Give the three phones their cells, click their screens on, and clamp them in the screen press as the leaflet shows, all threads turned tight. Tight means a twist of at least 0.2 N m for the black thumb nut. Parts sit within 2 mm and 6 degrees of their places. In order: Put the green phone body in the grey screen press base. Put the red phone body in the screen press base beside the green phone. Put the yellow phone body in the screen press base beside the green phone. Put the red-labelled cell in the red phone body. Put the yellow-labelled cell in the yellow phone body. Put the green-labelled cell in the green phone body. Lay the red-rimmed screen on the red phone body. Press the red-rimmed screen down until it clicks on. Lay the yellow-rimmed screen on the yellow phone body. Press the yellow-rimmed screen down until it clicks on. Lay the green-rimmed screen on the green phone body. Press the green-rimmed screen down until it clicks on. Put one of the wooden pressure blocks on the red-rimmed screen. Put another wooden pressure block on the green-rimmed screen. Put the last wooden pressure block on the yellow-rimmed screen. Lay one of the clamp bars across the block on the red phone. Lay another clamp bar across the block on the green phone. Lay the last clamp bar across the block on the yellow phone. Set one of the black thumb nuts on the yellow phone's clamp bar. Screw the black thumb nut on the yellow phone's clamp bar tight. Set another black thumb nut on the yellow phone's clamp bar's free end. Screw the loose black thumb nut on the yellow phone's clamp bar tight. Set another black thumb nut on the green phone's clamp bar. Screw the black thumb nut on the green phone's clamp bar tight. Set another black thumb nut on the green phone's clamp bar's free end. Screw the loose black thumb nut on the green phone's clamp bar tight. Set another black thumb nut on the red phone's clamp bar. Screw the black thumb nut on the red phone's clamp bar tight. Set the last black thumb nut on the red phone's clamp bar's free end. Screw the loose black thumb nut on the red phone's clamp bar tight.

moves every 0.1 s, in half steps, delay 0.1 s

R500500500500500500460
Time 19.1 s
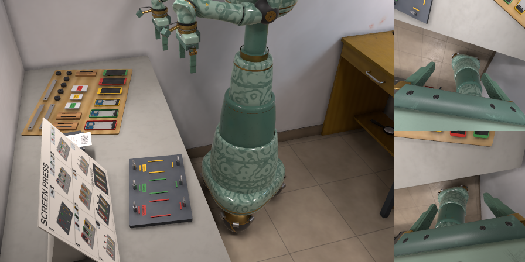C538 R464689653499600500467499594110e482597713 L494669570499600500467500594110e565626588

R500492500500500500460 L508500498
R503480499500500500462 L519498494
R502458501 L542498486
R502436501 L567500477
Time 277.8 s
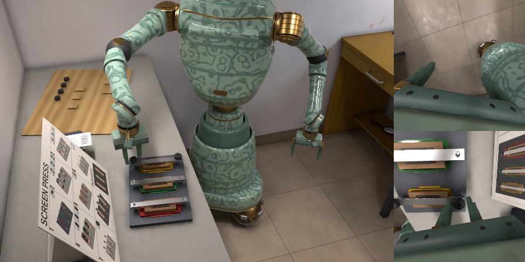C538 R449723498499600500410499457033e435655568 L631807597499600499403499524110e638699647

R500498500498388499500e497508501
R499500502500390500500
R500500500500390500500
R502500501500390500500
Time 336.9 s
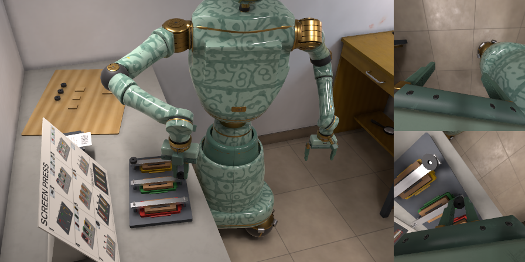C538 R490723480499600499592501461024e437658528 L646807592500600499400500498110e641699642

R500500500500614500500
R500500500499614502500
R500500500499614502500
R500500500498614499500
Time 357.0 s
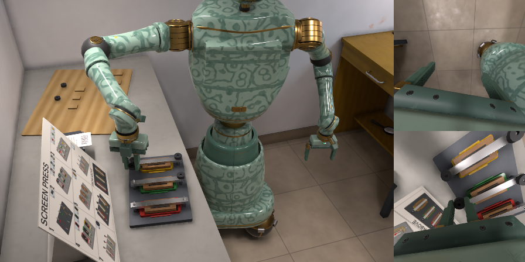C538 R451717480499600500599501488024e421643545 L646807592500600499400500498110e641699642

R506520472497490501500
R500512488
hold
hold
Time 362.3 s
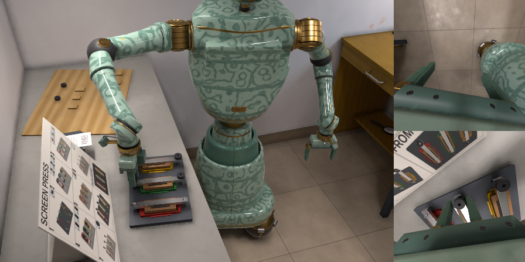C538 R452723475500600499513501599033e427641537 L646807592500600499400499498110e641699642

R499498502498438499500
R499498502500404500500
R500498500500390500500
R500498500500390500500
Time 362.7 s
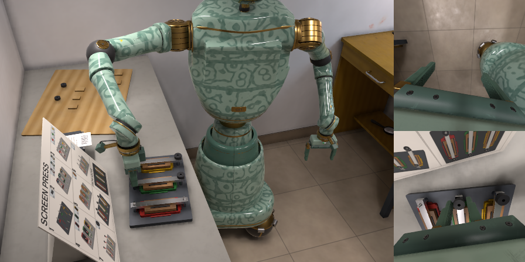C538 R452723475500600499464501593032e426643538 L646807592500600499400499498110e641699642

R500500500499390502500
R500500500499388502500
R500500500500388500500e498508504
R500500500500390500500
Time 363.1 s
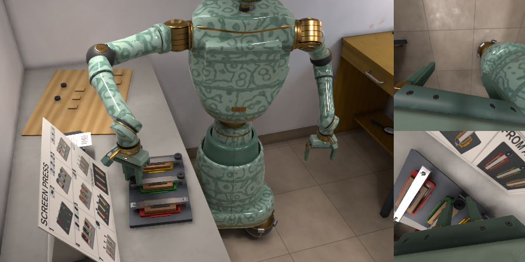C538 R452723475500600499404500528032e425647539 L646807592500600499400500498110e641699642

R500498500500390500500
R499500502500388500500
R500500500500388500500
R502500501500390500500
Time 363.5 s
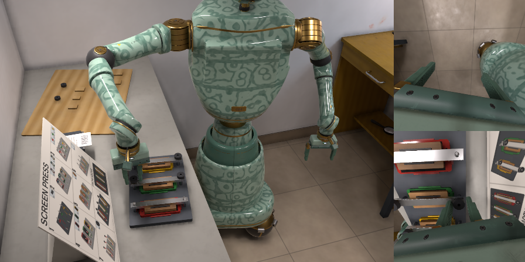C538 R452723475500600499414500449032e425650540 L646807592500600499400499498110e641698642

R500498500498390499500e496506503
R499498502497388501500
R500498500499390502500
R500500500499390502500
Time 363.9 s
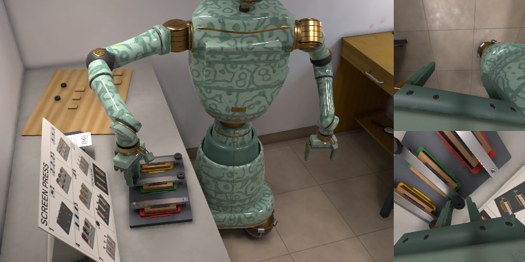C538 R452723475500600499468499405032e424652540 L646807592500600499400500498110e641699642

R500500500500388500500
R499500502500388500500
R500500500500390500500e500506500
R500500500499390502500
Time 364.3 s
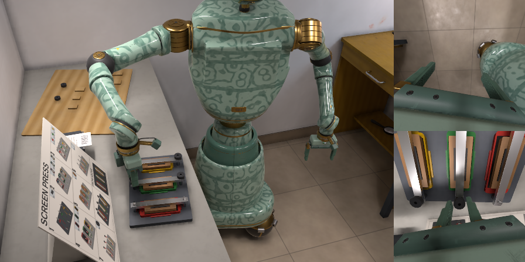C538 R452723475500600499556499417032e424655541 L646807592500600499400500498110e641699642

R502498501499390502500
R501498503500390500500
R500498500500388500500
R498500499500388500500e501506503
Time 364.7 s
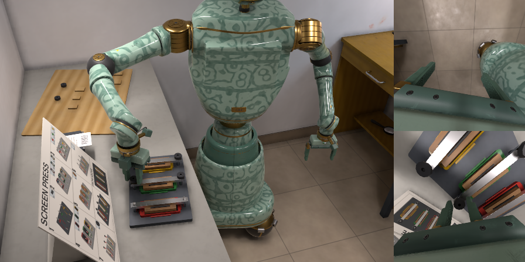C538 R452723475500600499599500484032e424657541 L646807592500600499400500498110e641699642

R500500500498390499500
R500500500500396500500
R500500500500434500500
R500500500500476500500
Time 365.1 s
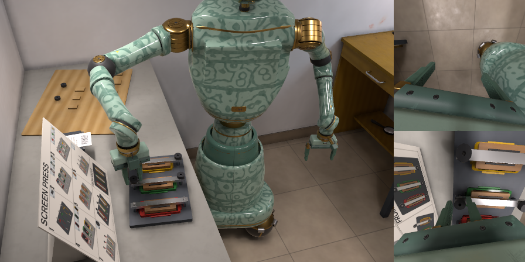C538 R452723475500600499588500547032e424659541 L646807592500600499400499498110e641699642

hold
hold
R502498501500546500489
R502498501500594500500
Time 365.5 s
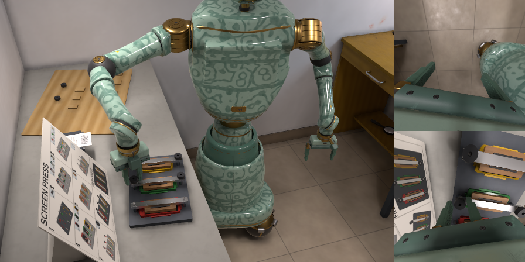C538 R452723475500600499591500540025e424659541 L646807592500600499400499498110e641699642

R498498499500614500500
R500498500500614500500e499484497
R500498500500614500495
R500498500500614500500
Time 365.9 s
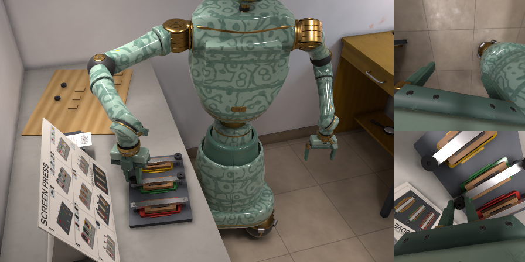C538 R452723475500600499595500469025e424657541 L646807592500600499400499498110e641699642

R500498500500614500500
R500498500500614500500
R500498500500614500500e501484498
R500498500501614498500
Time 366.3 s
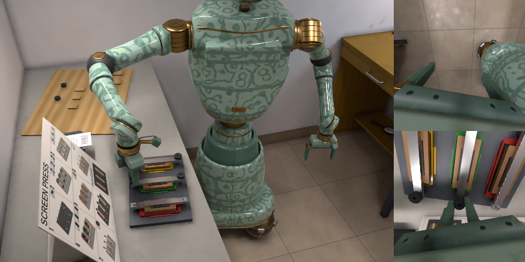C538 R452723475500600499531499405025e424654541 L646807592500600499400500498110e641699642

R500498500501614498500
R499498502500614500500
R499498502500614500500
R499498502501614498500e502484496
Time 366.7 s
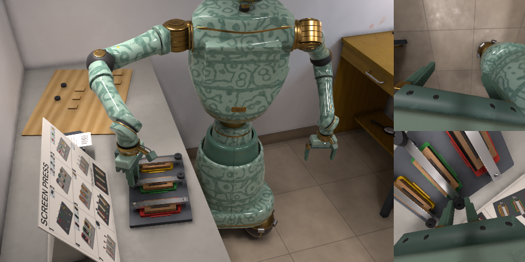C538 R452723475500600499450499414025e424652540 L646807592500600499400500498110e641699642

R499498502501614498500
R500498500500614500500
R500498500501614498500
R499498502501614498500
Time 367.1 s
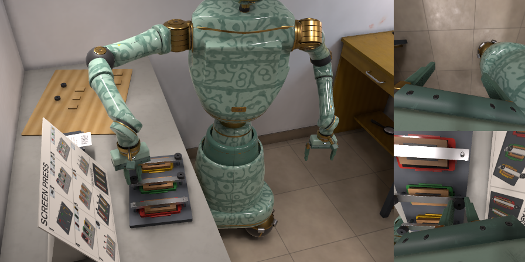C538 R452723475500600498405499469025e425650540 L646807592500600499400500498110e641699642

R499498502501614498500e505480496
R499498502501614498500
R499498502500614500500
R499498502500614500500
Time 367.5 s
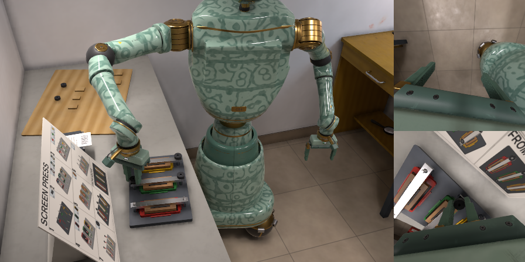C538 R452723475500600499413501550025e425646539 L646807592499600499400499498110e641698642

R499498502501614498500
R499498502501614498500
R499498502500614500500e508478493
R499498502500598500510
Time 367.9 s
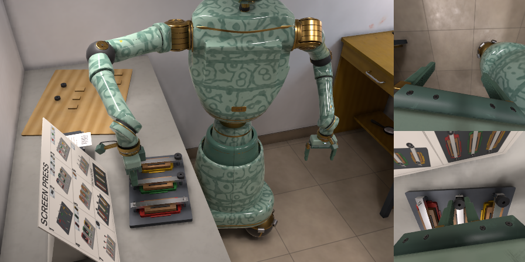C538 R452723475500600499490501599025e427642538 L646807592500600499400499498110e641698642

R499498502500522500508
R500498500500438500500
R500500500500394500500
R500500500500386500500
